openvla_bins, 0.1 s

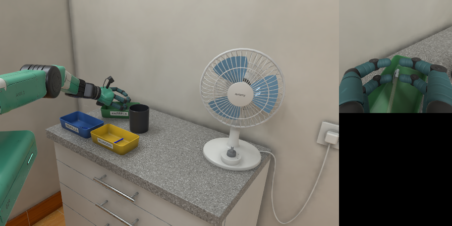R -195 -58 1340, 74 17 65, 48 53 -70, 14, tips 18 -15 131, 18 14 130, -18 15 130, -18 -15 131. Camera 573, 4 -91 -41

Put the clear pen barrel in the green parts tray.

128 128 128 128 128 128 30 128 128 128 128 128 128 128 128 128 128 128 128
